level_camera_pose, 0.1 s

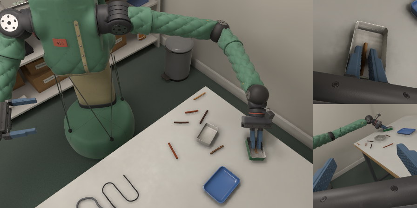R -409 690 517, 96 7 25, 24 10 -96, 110. L 413 932 546, -1 66 -75, -100 0 2, 14. Camera 949, 0 77 63, 100 0 0
R398673379596507525524510404110 L603733386499566425400500502014

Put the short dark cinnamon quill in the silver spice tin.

L603727386
